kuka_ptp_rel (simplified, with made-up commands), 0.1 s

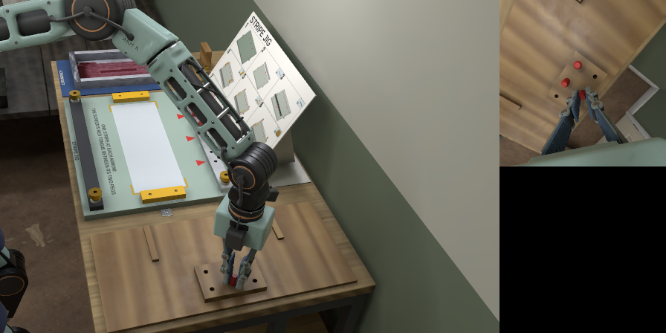R joints 19 63 -24 69 27 53 81, 552 -334 48, -1 0 -100, 78 -63 -1, 14. Torso joints 428. Base. Camera 241 -1023 943, 32 71 -63, 94 -32 12

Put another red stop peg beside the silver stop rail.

PTP_REL {A1 -0.56, A2 -1.62, A3 -0.43, A4 0.53, A5 -0.38, A6 1.12, A7 0.38}
GRIP(0.0)
